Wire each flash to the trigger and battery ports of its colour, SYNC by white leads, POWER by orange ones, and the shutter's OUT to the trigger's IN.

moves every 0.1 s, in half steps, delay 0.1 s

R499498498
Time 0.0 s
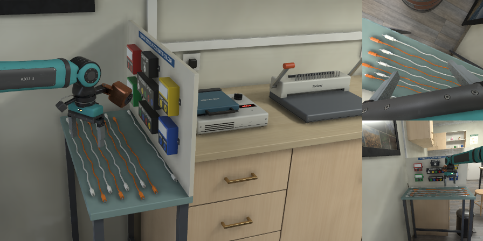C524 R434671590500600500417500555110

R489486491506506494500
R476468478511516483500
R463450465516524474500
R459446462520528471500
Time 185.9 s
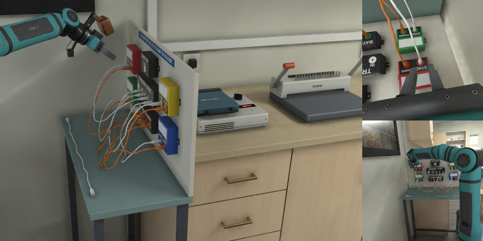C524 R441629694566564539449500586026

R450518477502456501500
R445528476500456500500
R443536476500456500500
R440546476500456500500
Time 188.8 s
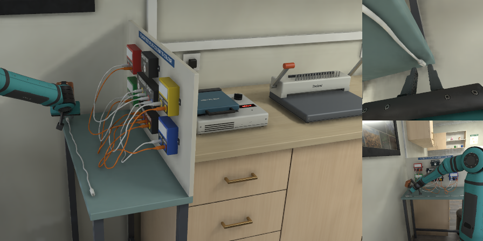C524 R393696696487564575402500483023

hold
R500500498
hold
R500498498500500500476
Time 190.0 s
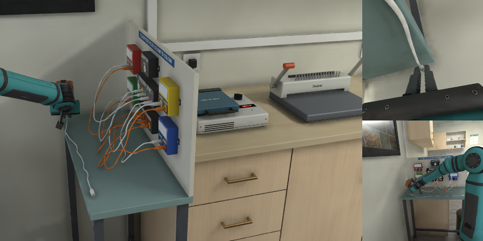C524 R393692692487564575402500482010

R507468463
hold
hold
hold
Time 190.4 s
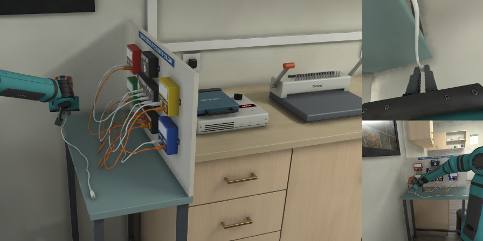C524 R395686686487564575402500483010

hold
R502458478500516500500
R505418458500530500500
R509390443500540500500
R513392441500544500500
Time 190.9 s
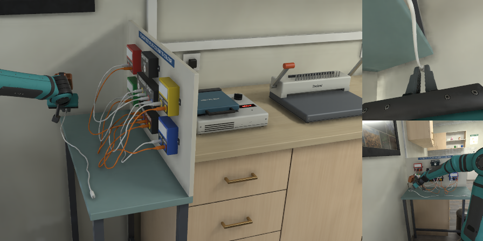C524 R395677682496564576400500494010

R521400442500544500500
R525402441502544498500
R533408442500544498500
R540416443500544500500
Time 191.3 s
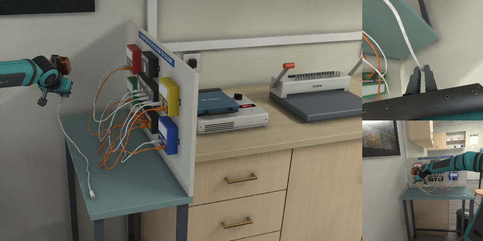C524 R399658671517564575403500523010

R548424448500544500500
R553434452500544500500
R559446455500544500500
R566454462500544500500
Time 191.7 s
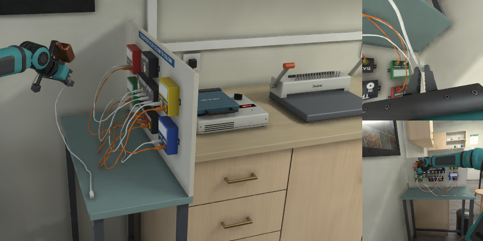C524 R408645661537564567413499549010

R569466467499544498500
R575474474499544498500
R578484482499544498500
R582494488500544500500
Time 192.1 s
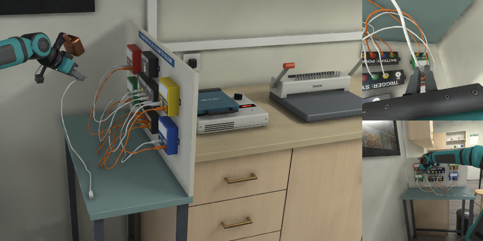C524 R422638655554564554430500571010

R585504494500544500500
R588510498498542499500
R594522504498542499500
R596532510498538499500
